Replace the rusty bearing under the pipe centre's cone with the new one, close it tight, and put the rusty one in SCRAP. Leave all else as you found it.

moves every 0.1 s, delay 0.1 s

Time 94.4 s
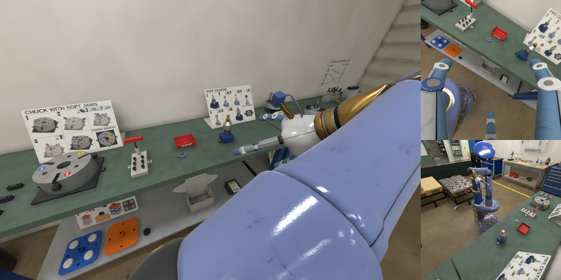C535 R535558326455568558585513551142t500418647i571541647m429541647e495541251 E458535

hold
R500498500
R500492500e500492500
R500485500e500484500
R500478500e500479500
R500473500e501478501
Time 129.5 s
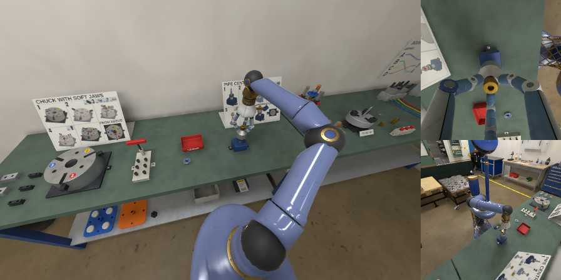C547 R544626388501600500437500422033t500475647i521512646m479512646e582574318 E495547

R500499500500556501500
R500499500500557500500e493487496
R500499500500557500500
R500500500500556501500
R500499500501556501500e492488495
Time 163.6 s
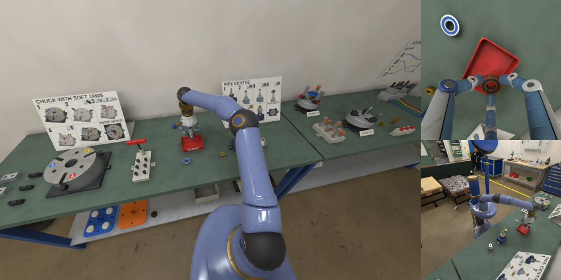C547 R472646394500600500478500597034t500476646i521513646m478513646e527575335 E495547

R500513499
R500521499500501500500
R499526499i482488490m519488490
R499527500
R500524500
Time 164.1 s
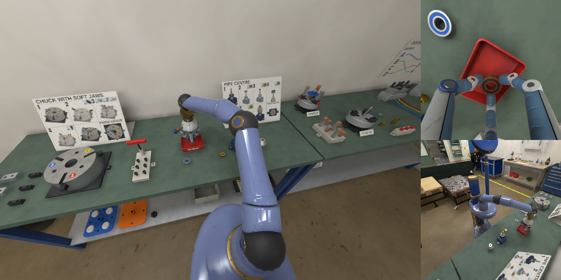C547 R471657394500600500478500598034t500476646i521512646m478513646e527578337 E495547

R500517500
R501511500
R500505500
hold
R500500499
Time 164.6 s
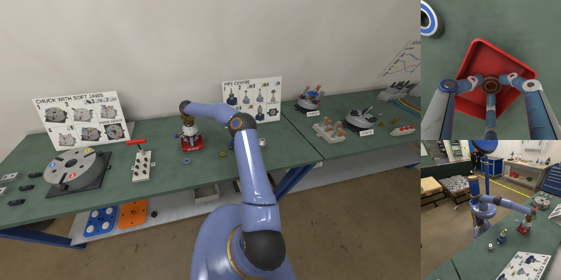C547 R471663394500600500478500598034t500476646i521512646m478513646e527580338 E495547

hold
Rt500512495i486491493m514491493
Rt500504498i495497498m505497498
Rt500499500i501500500m499500500
Rt500499500i501501500m499501500
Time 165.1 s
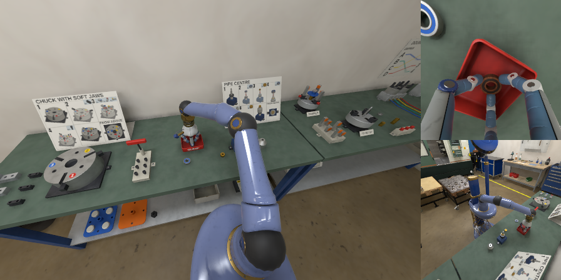C547 R471663394500600500478500598037t500474646i523513646m477514646e527580338 E495547

Rt500498500i501501500m499501500
Rt500498500i502501500m498501500
Rt500495500i504502500m496502500
Rt500495500i504502500m496502500
Rm498501500
hold
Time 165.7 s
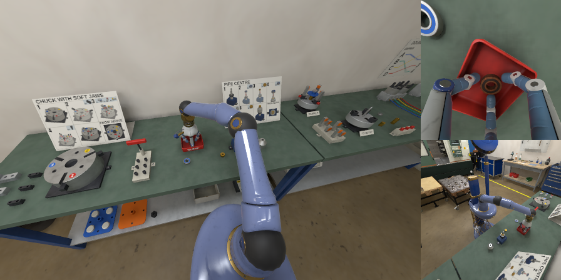C547 R471663394500600500478500598047t500468646i527516646m472516646e527580338 E495547

R500498500
R500493500
R500485500500501500500
R501471498500506500500e503489495
R501459495501511501500e506481490
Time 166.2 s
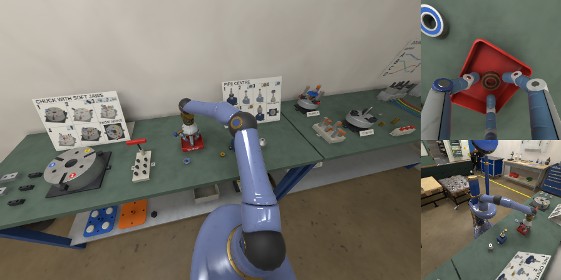C547 R472656394500600500482500598048t500468646i528516646m472516646e528577337 E495547

R503455485503513503500
R504460473505513506500
R506471462507513508500
R508483453508511510500
R509493448508510512500e530455448
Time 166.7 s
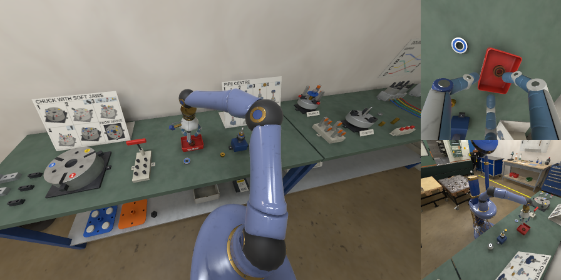C547 R474638376488598514508486599048t500468646i528516646m472516646e540555320 E495547

R509499446508509512500e523459443
R507504448509508513500e512464441
R503510452509508513500e500470443
R495521470507509513500
R487530489504509512500
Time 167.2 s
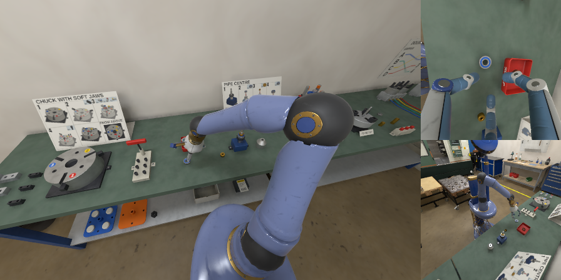C547 R475642356472590532527475593048t500468646i528516646m472516646e542538293 E495547

R486525502502506508500
R490516505501503504500
R495508503
hold
hold
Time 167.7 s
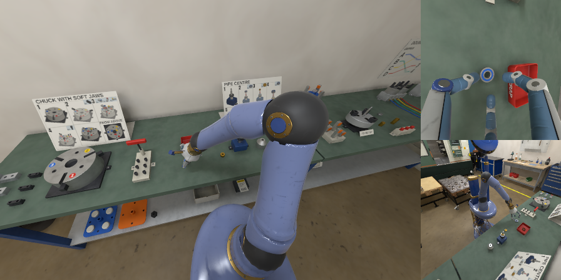C547 R471650356467588536534476591048t500468646i528516646m472516646e535538295 E495547

hold
R496505506t500497500i503502500m497502500
R492511511
R488519514
R488523513
R493521508
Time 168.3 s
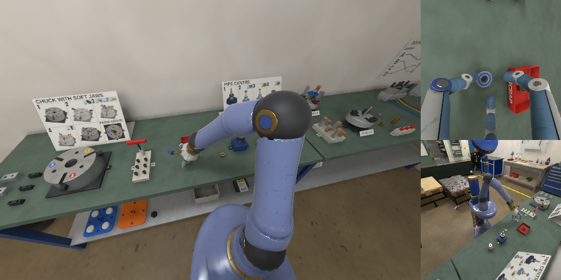C547 R467656361468588535534476591054t500465646i530518646m470518646e528543303 E495547

R497515504
R500507500
hold
Rm500500501
R501500501500500500500t500498501
